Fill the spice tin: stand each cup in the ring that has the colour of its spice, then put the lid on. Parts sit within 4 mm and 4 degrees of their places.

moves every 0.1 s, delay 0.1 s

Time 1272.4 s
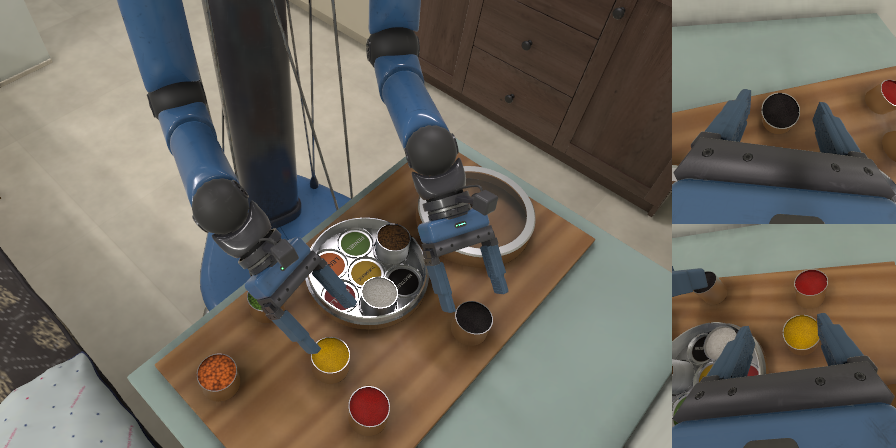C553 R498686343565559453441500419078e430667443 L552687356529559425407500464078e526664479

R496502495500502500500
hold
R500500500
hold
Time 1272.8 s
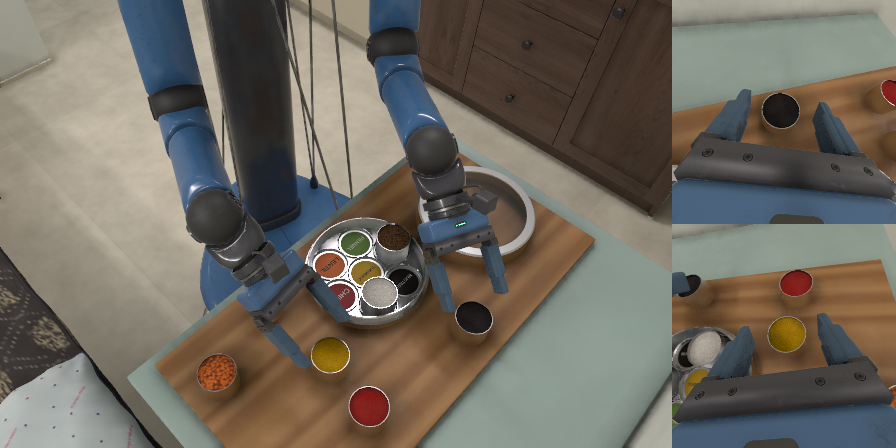C553 R496687340564560451439500421078e431666442 L552687356530559425407500464078e526664479

L500501499
R500499500 L501507497
L501512495
L502514494
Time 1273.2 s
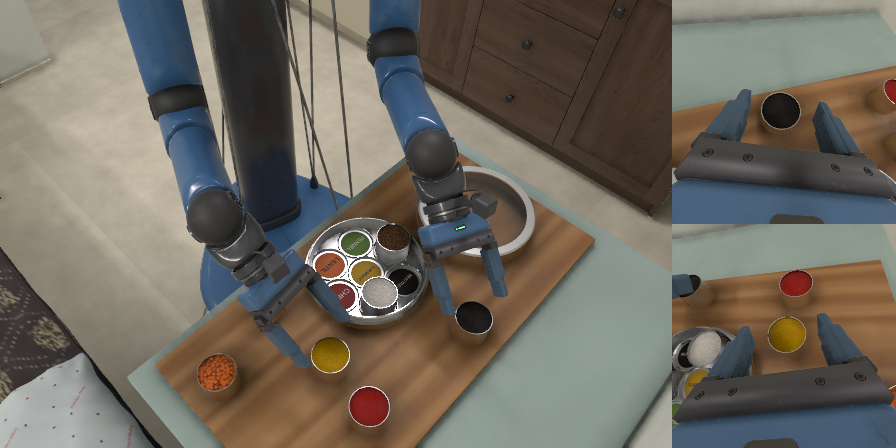C553 R496687340564560451439500421078e431666442 L552689355530559425407500464078e526664479

L502514495
L502510496
L501506498500500500467
L500503499
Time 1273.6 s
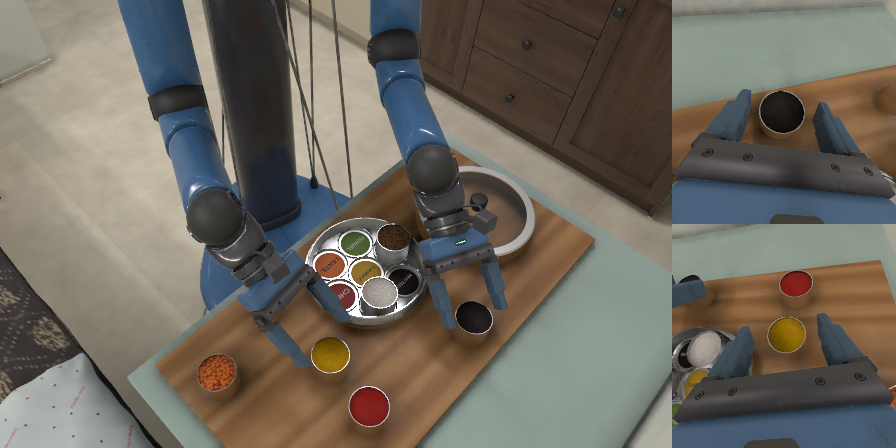C553 R496687340564560451439500421078e431666442 L553694353530559425407500464078e526664477

L500502499
hold
L500500500
hold
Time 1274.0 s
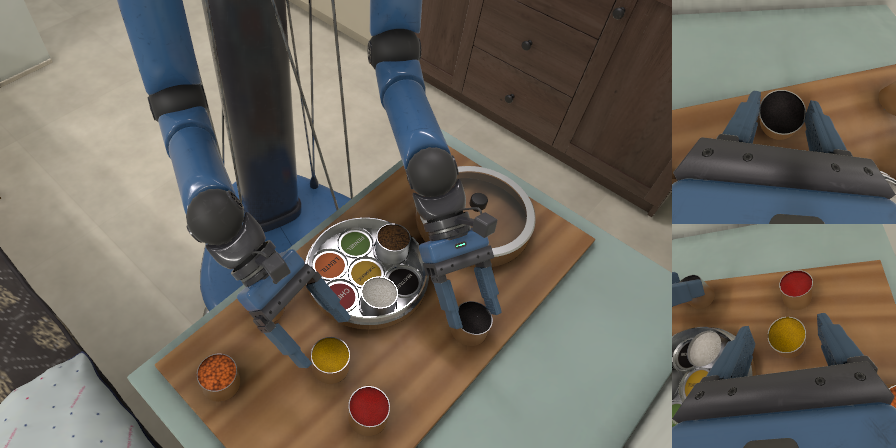C553 R496687340564560451439500421078e431666442 L553695353530559425407500464056e526664476

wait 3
L500492501
L498484502
L493476506500502500500
L487472511500503500500
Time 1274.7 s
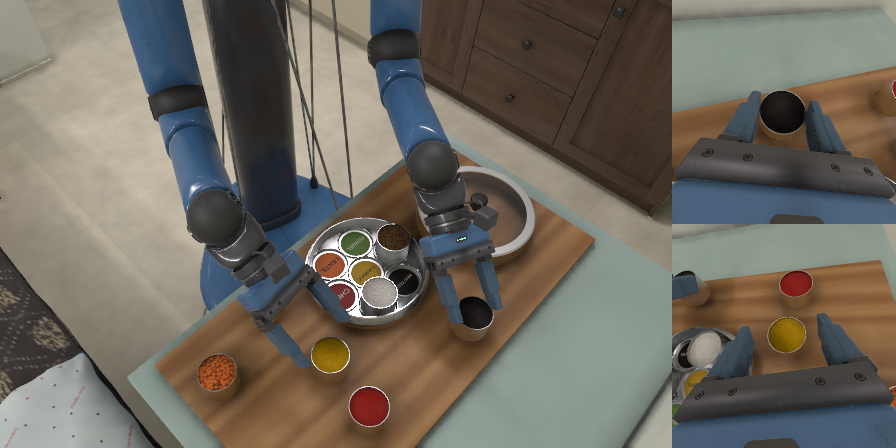C553 R496687340564560451439500421078e431666442 L552691353529559425407500464056e526664477

L479474519500504500500
L472479525500504500500
L468487528500504500500
L467493529500505500500
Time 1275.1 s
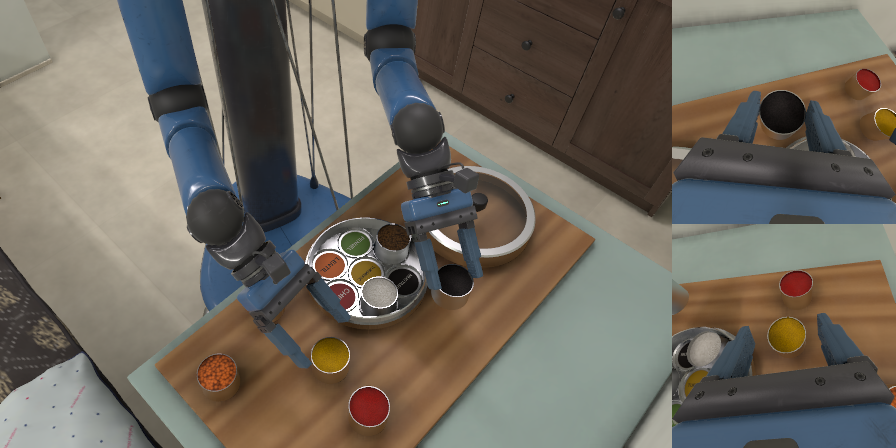C553 R496687340564560451439500421078e431666442 L544681361525559423405500469056e524665483

L471499526499505500500
L476502521500505500500
L483503515500504500500
L489503509
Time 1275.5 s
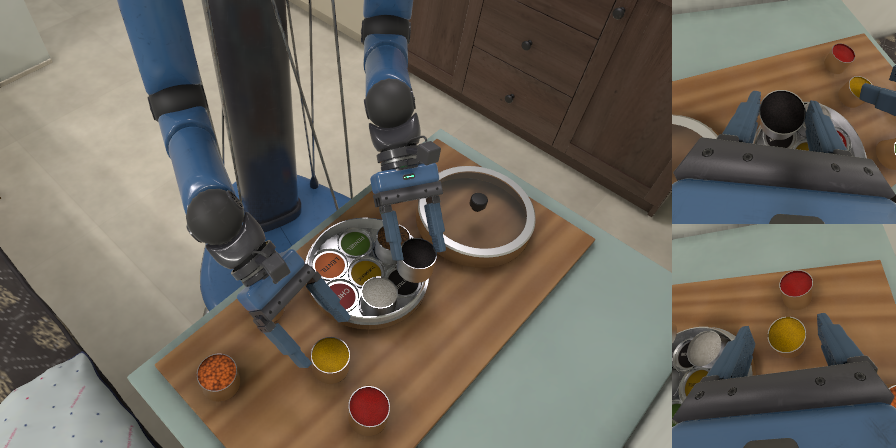C553 R496687340564560451439500421078e431666442 L530680373519559421403500476056e523666495

L495501504500501500500
hold
L500500500
hold
R500501500 L500502500
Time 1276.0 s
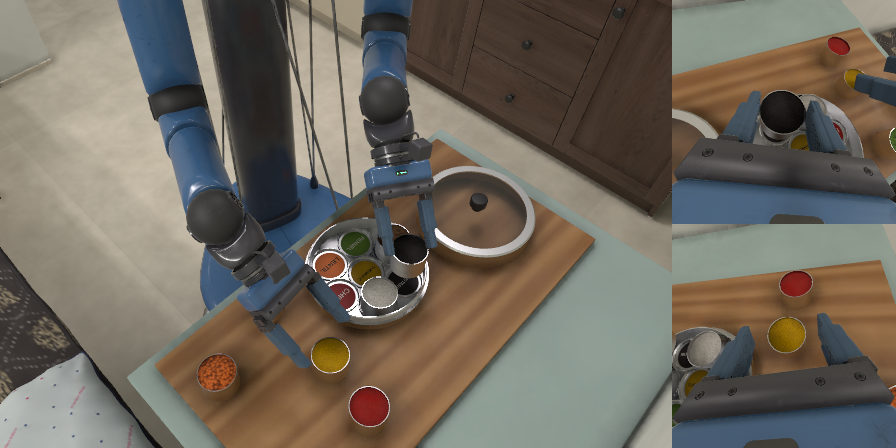C553 R496687340564560451439500421078e431666442 L528681374518559421403500478056e524667498

R502504499 L500511500
R503508498 L500522500
R504511498 L500525500
R504511498 L500522500
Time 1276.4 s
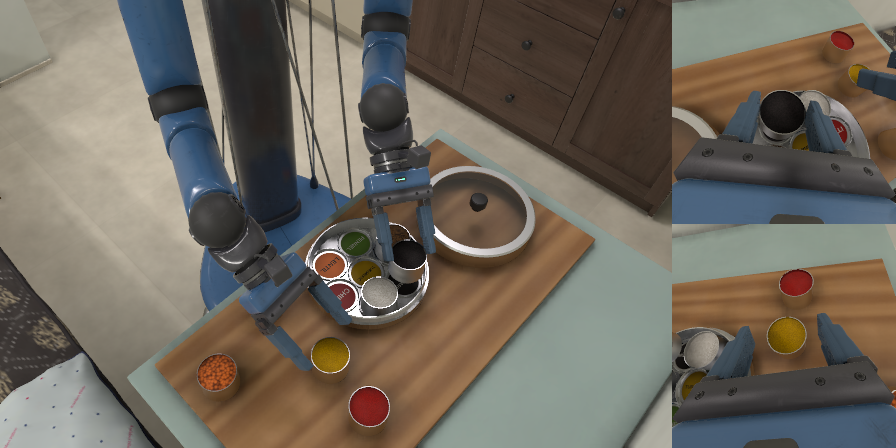C553 R497689339564560451439500421078e431666441 L528686374518559421403500478056e524667499

R504510498 L500516501
R503508498 L500510501
R502506498 L500505500
R501504499500500500467 L500503500500500500510
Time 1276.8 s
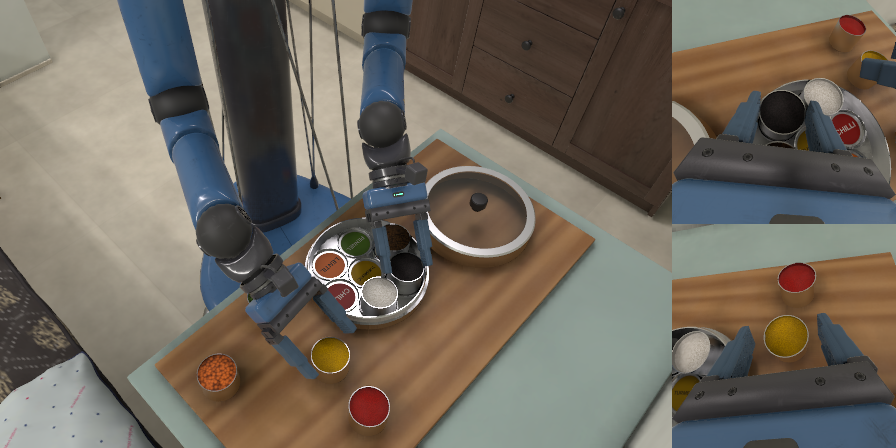C553 R499694338564560451439500421078e432666441 L528693374518559421403500478056e524667500

R501503500 L500501500500500500505
R500502500
R500501500
hold
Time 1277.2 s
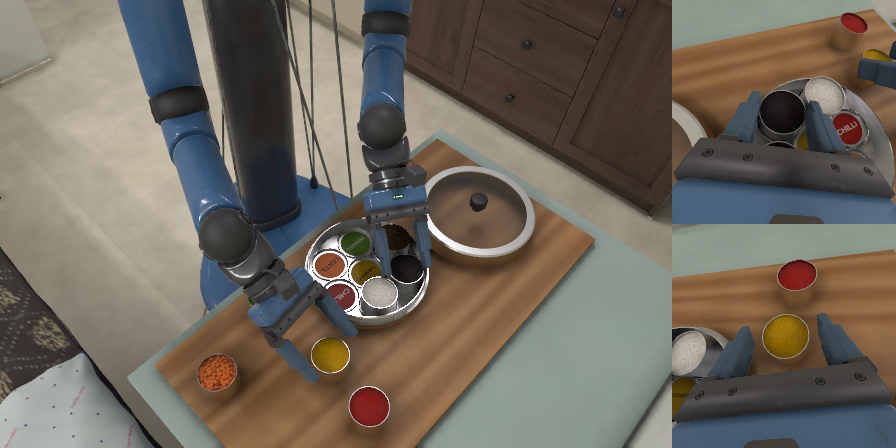C553 R499695338564560451439500421073e432666440 L528694374518559421403500478056e524667500

R500500500
hold
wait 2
R500491501 L500492501
R502481505 L501483502500500500497
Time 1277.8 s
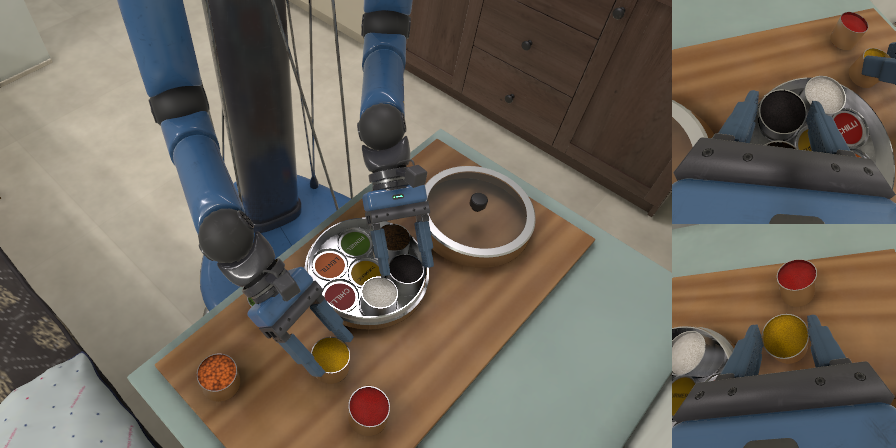C553 R499695338564559451439500421057e432666440 L528694374518559421403500478061e524667500

R506473515500496500500 L508477509500498500500
R510471526500492500500 L516476517500495500500
R515475538500489500500 L525481526500493500500
R519481547500487500500 L531488533501493500500
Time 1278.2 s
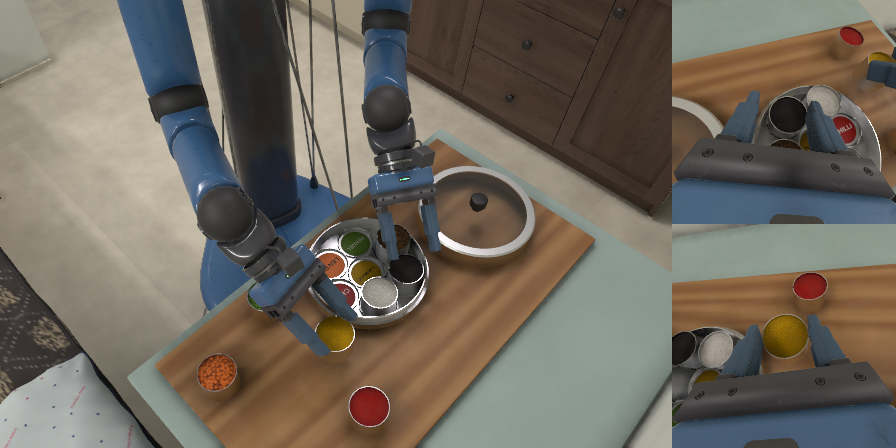C553 R501685344566560455444500417057e431666442 L532686378521559422403500474058e524666502

R520489552500487499500 L534494536501492500500
R519495553500487499500 L535497536500492500500
R517499547500486499500 L535500536500492500500
R515501539500486499500 L534502536501492500500
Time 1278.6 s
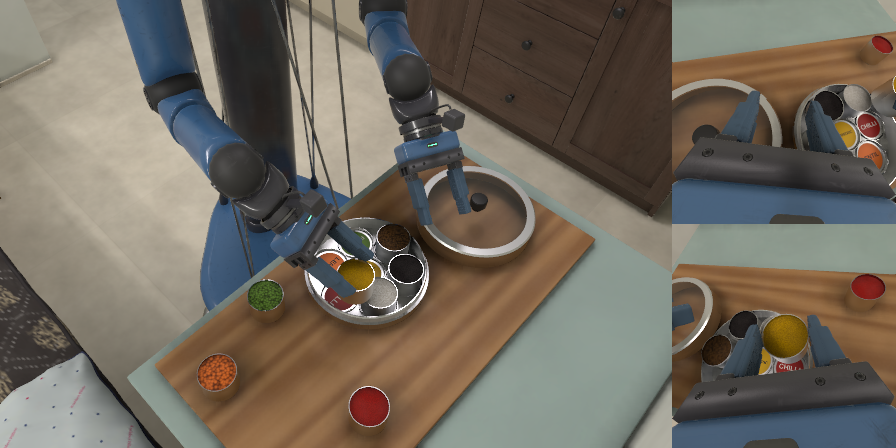C553 R509680366574560468460500408057e427666451 L546682393529560425407500464058e522665515

R510502527500490500500 L529503531501492500500
R506502517501494500500 L525503525501492500500
R503502508501496500500 L518503518501494500500
R501501502 L511502511500496500500
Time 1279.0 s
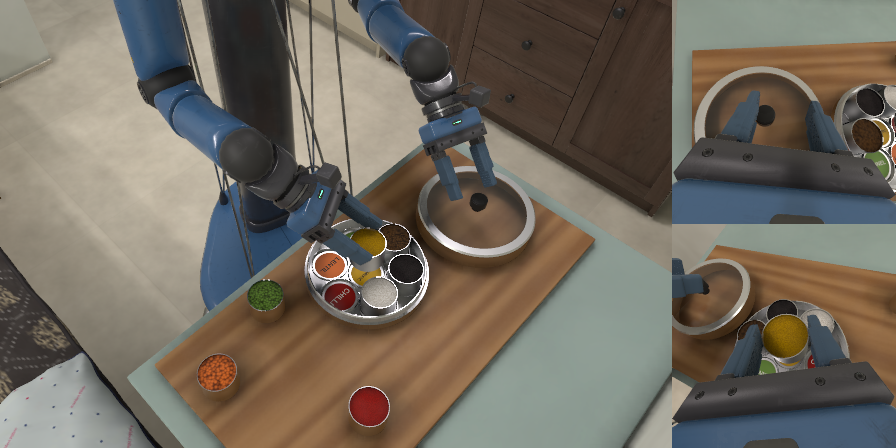C553 R514680379578559480475500403057e424666454 L559683407537561430412500453058e517663524

L505501505
hold
hold
R500511500
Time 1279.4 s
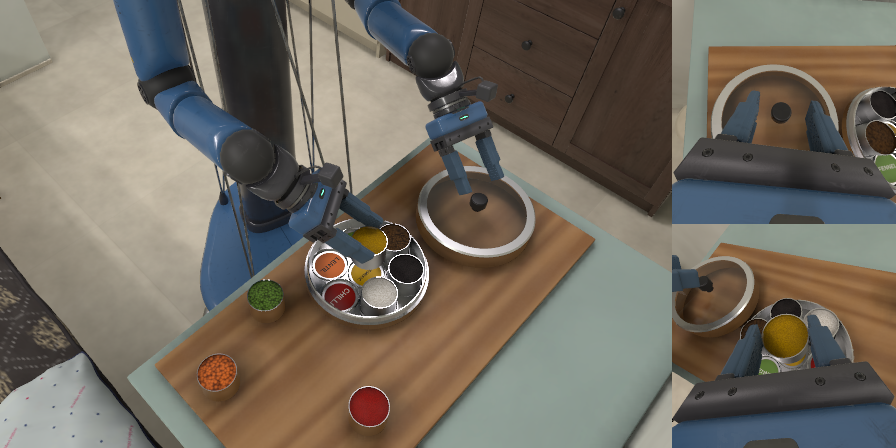C553 R514681379578560482476501403057e424666454 L562684410539561431413500450058e515662526

R500523500
R500526500
R500522500
R500516500
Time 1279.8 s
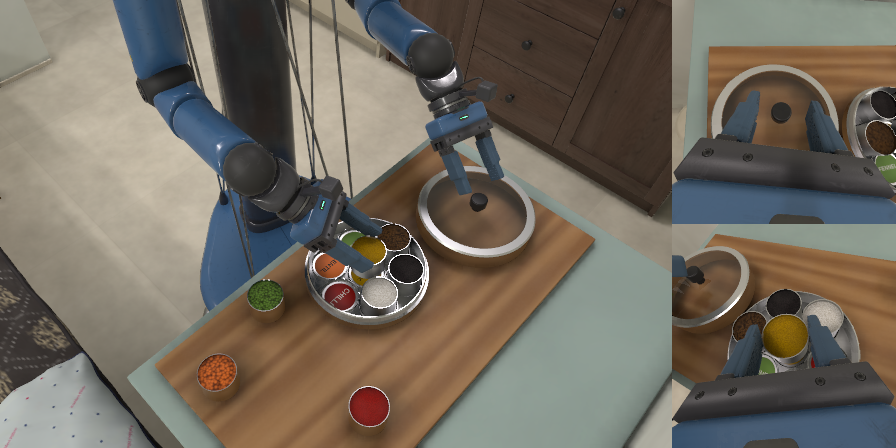C553 R514688379578560481476501403057e423666455 L562684410540561431413500450058e515662526

R500510501
R500506501
R500503500500500500510
R499501500500500500504
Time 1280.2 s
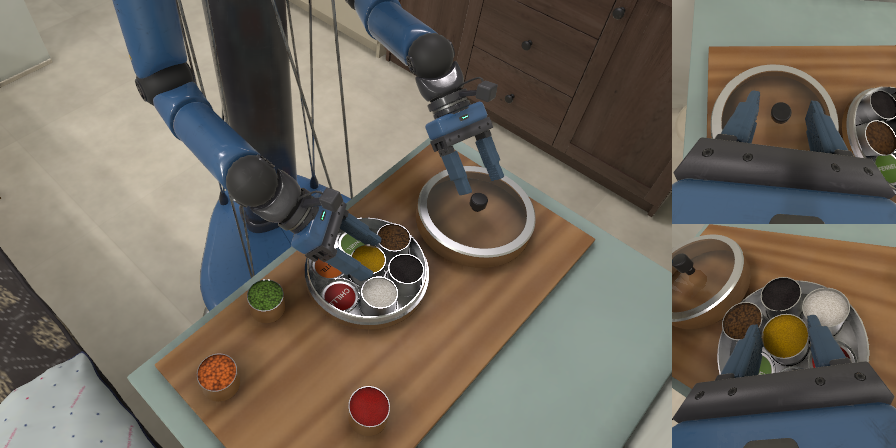C553 R514694379578560481476501403057e423666455 L562684410540561431413500450058e515662526

hold
R500500500
hold
hold
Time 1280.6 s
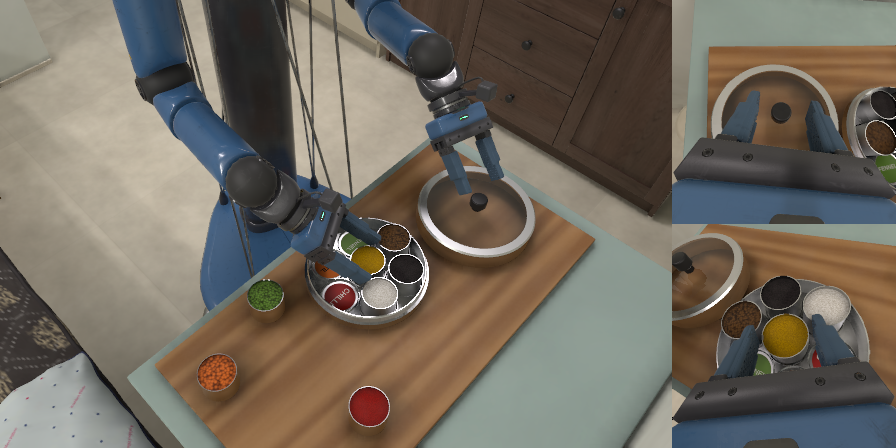C553 R514694379578559481476501403065e423666456 L562684410540561431413500450058e515662526

R500500500
hold
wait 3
R499493500
R497485499500501500517
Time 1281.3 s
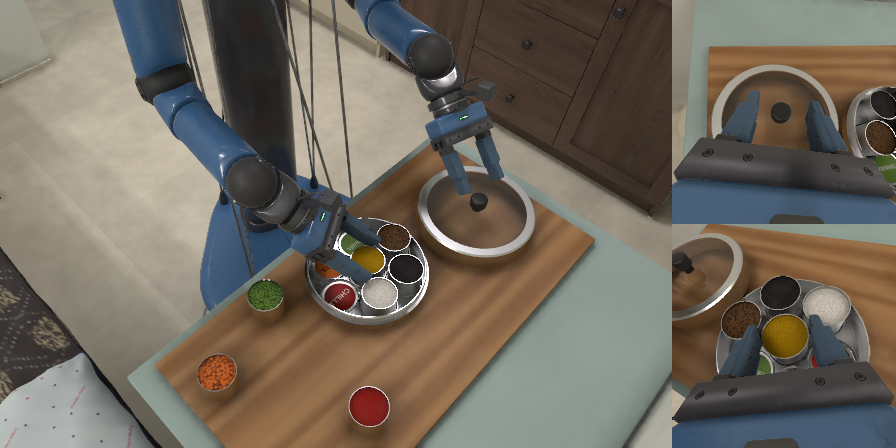C553 R514694379578560481476501403061e423666455 L562684410540561431413500450058e515662526

R489480496500505500500
R480480493500510500500
R469486490500514500500
R460493488500517501500
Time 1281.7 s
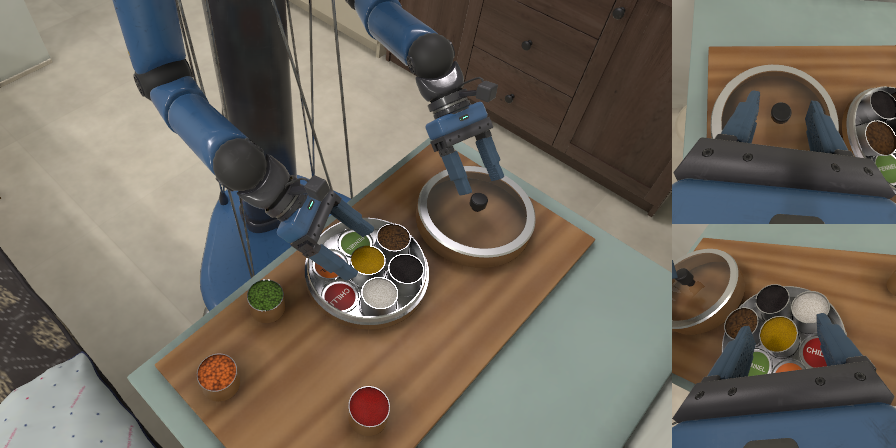C553 R508686377576560473466501406078e422665458 L562684410539561431413500450058e515662526

R457498486500518501500
R457500486500518500500
R456502486500518500500
R457503486500517501500
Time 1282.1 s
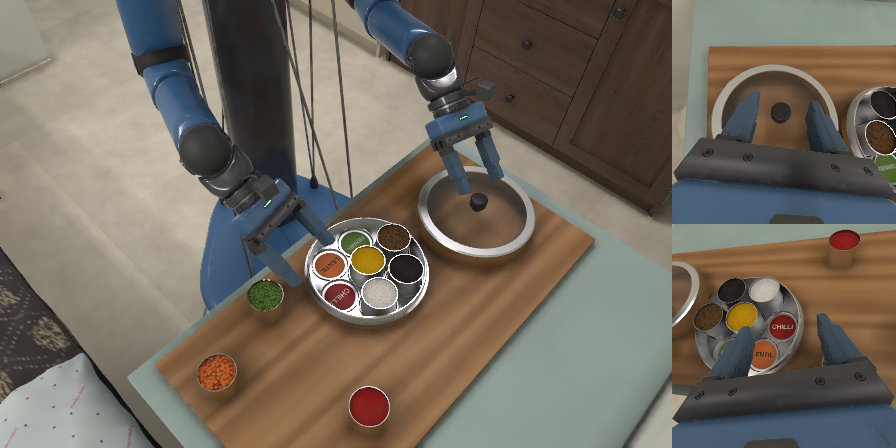C553 R489685371566560455443501418078e419663468 L562684410539561431413500450058e515662526

R462504488500517501500
R468504490500517501500
R477503493500514501500
R485502495499509501500
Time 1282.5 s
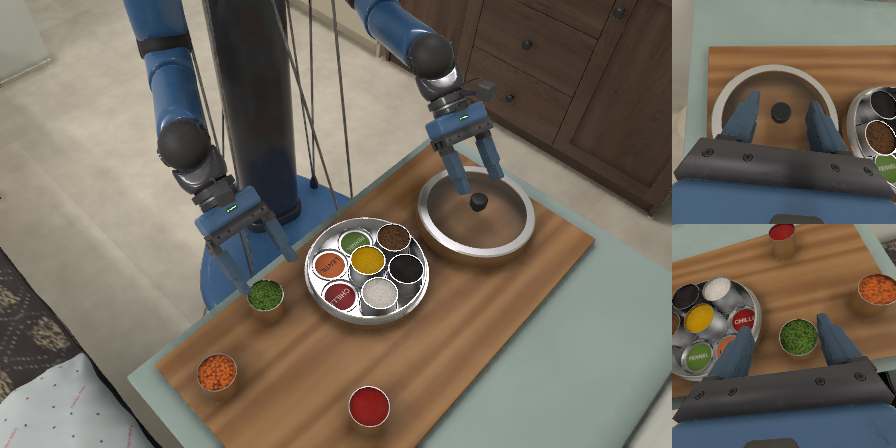C553 R474687366552561440424501435078e420661476 L562684410539561431413500450058e515662526

R493501497499504500500
R498501499500502500500
hold
hold
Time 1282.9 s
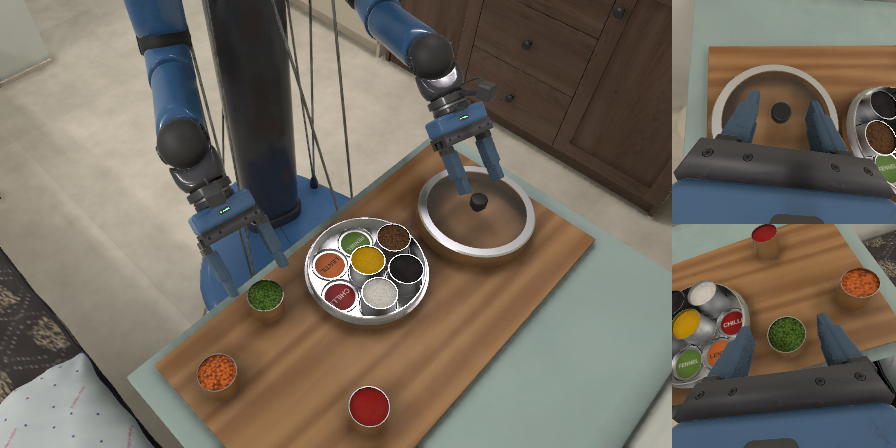C553 R471687365548561437420500440078e420660478 L562684410540561431413500450058e515662526

R502507498
R503513496
R504515495
R504513495
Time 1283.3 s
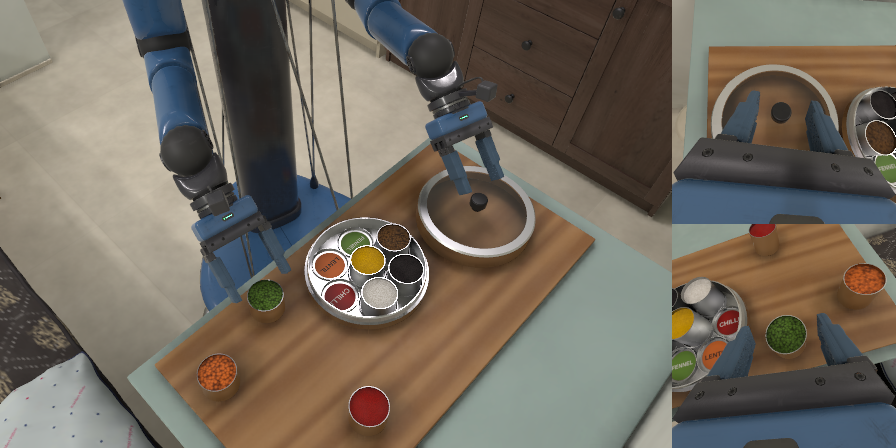C553 R472691364548561437420500440078e420661477 L562684410540561431413500450058e515662526

R503510496
R502506498500500500467
R501503499
R500502500
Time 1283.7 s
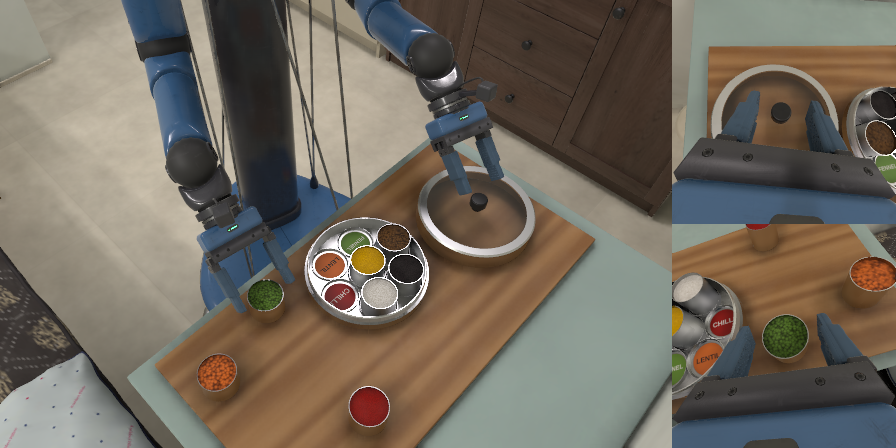C553 R473695362548561437420500440078e420661475 L562684410540561431413500450058e515662526

R500501500
hold
hold
hold
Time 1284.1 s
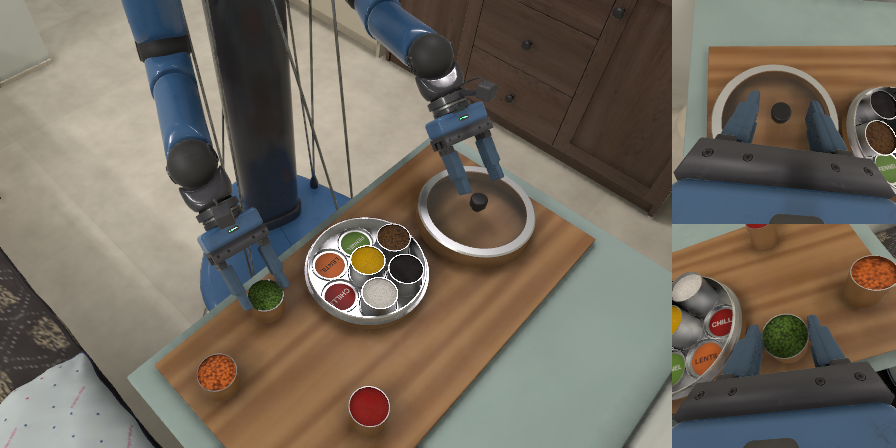C553 R473695362548561437420500440056e420661475 L562684410540561431413500450058e515662526

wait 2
R501492501
R503483503500499500500
R510476508500496500500
R517474514500493500500
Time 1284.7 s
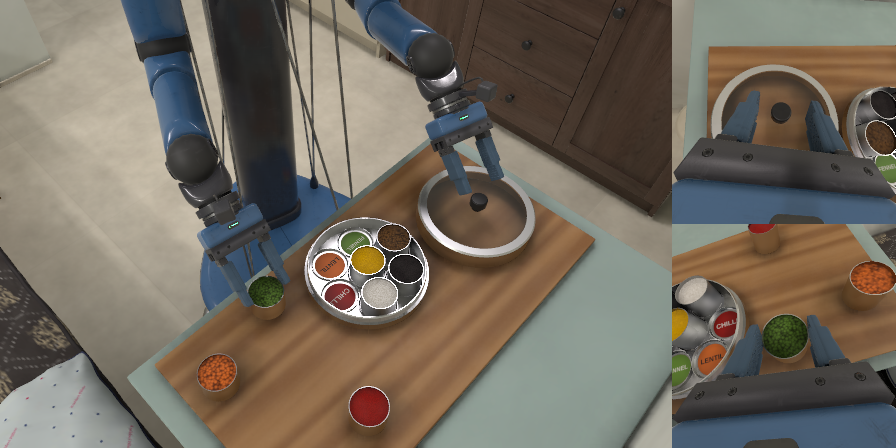C553 R474692363548561437421500439056e419661475 L562684410540561431413500450058e515662526

R526476522500490500500
R533481528500488500500
R537487531500488499500
R538491532500488499500
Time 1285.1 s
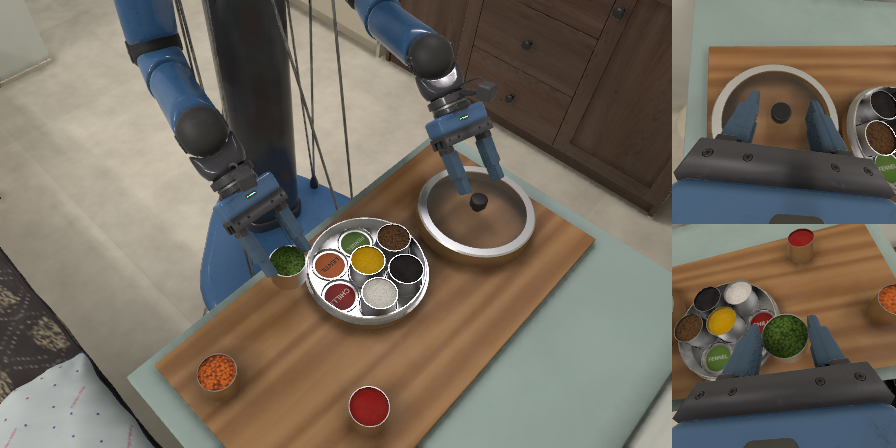C553 R484682372556561444429499429056e415661474 L562684410540561431413500450058e515662526

R538495532500488500500
R538499531500487500500
R534501528500487499500
R528502524500488499500
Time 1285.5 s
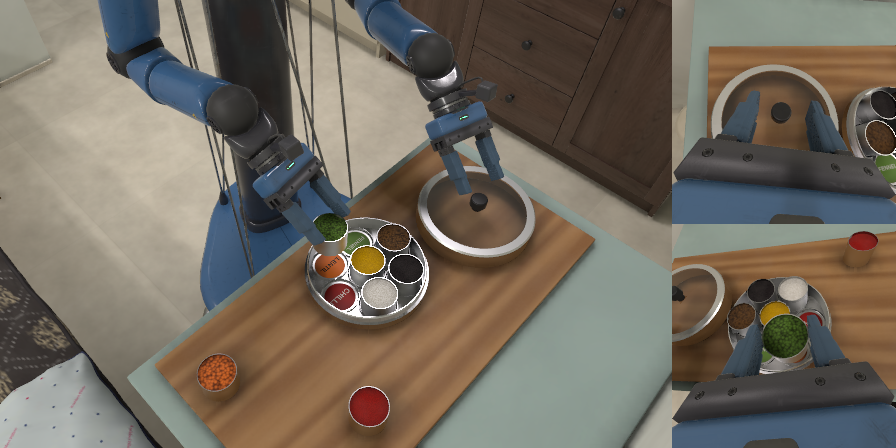C553 R500680386565561455443499418056e408661468 L562684410540561431413500450058e515662526

R519502517500491500500
R512502511500494500500
hold
R501500501
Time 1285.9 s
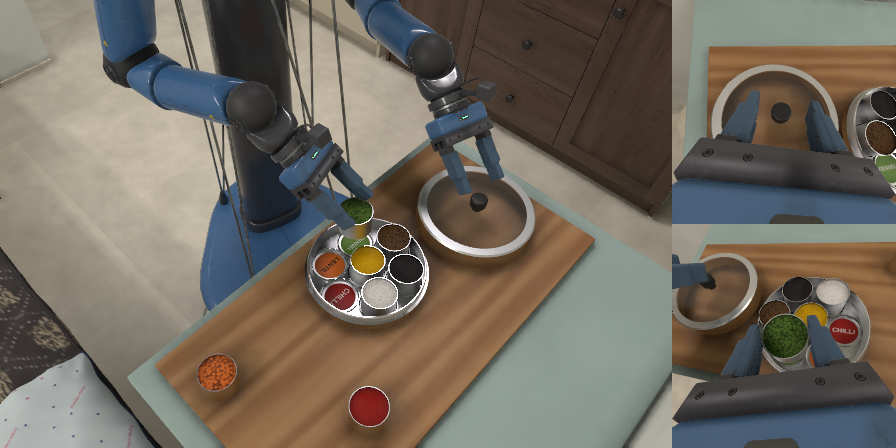C553 R509681394571561464455500411056e407662464 L562684410540561431413500450058e515662526

R500499500
hold
R500502500
R500512500
R500522500
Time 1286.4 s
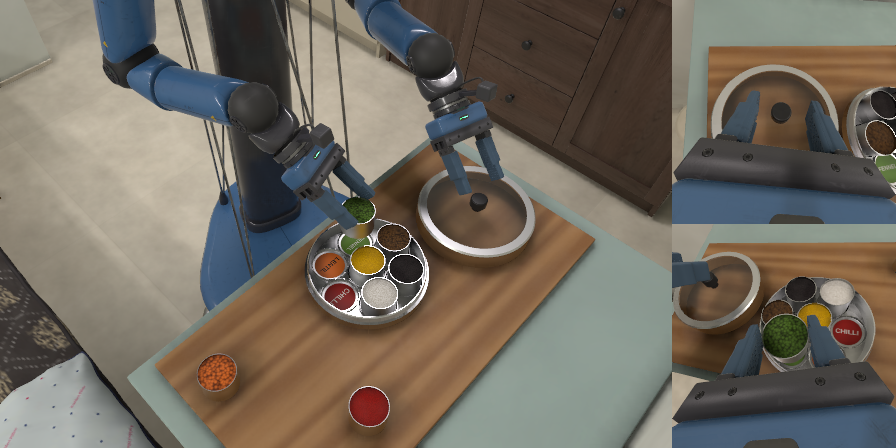C553 R510682394571561465456500410056e407662464 L562684410540561431413500450058e515662526

R500524500
R499522500
R499516500
R500510500
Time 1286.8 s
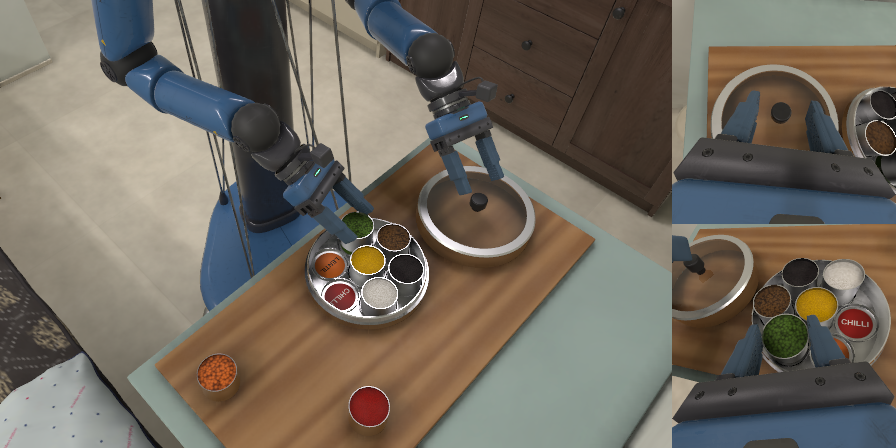C553 R510692394571561465456500410056e406662465 L562684410540561431413500450058e515662526

R500506500
R500503500500500500510
R500501500500500500505
R500501500
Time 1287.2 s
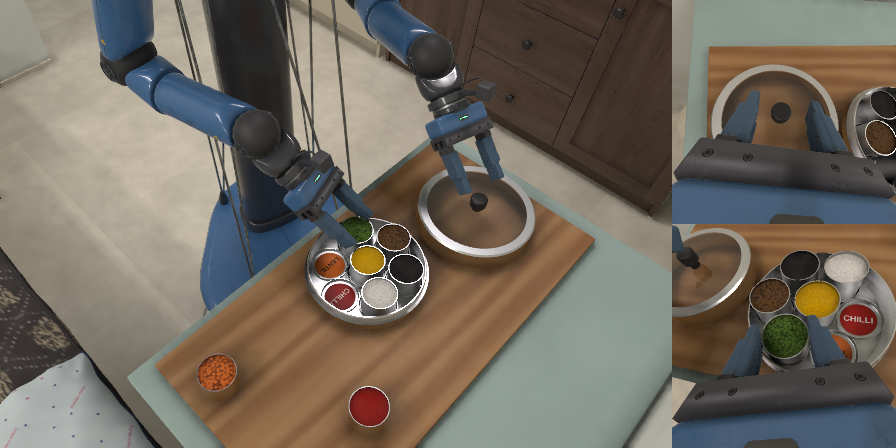C553 R510694394571561465456500410056e406661465 L562684410540561431413500450058e515662526

hold
hold
hold
R500491500
R500481498500500500517
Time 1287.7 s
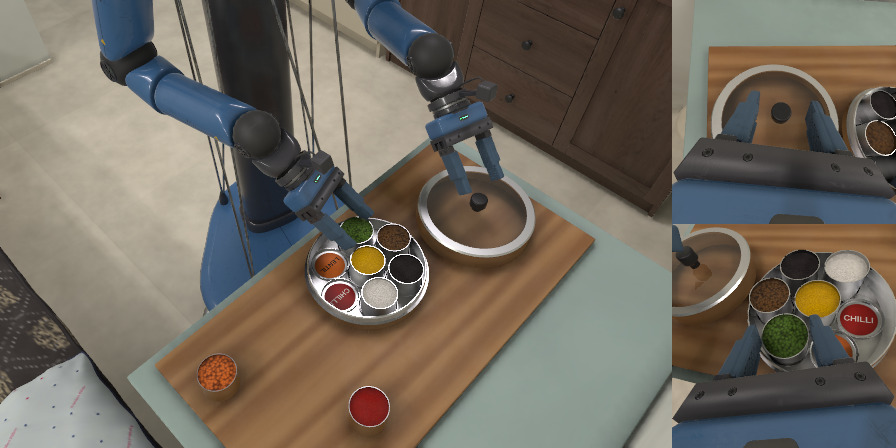C553 R510694394571561465456500410061e406661465 L562684410540561431413500450058e515662526

R500475488
R500475477500502500500
R500481463500503499500
R500488453500503499500
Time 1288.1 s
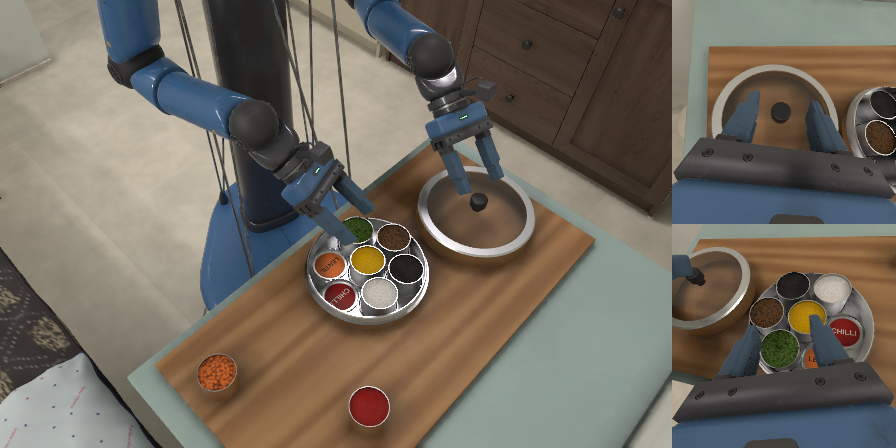C553 R510685389571561464455500411062e410663464 L562684410540561431413500450058e515662526

R499494448500504500500
R499498448500504500500
R499501448500504500500
R499502448499504500500
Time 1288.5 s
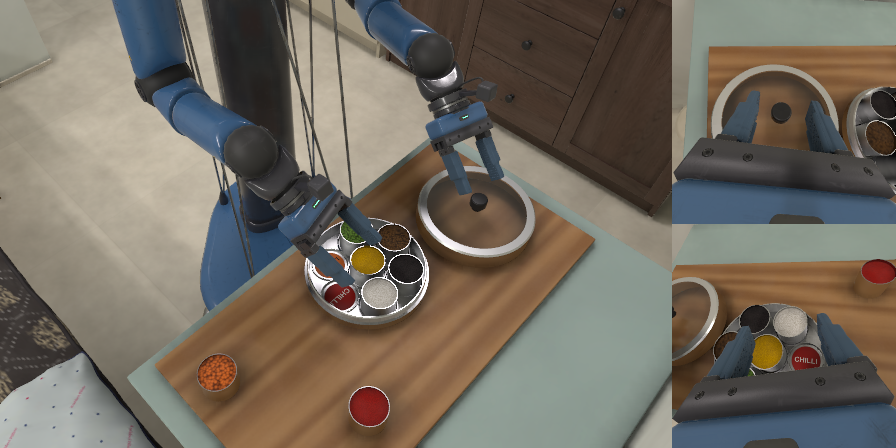C553 R510682367570560460450500413078e424666454 L562684410540561431413500450058e515662526

R499503448499504499500
R499504449499504499500
R499505449500504500500
R499506450500504500500
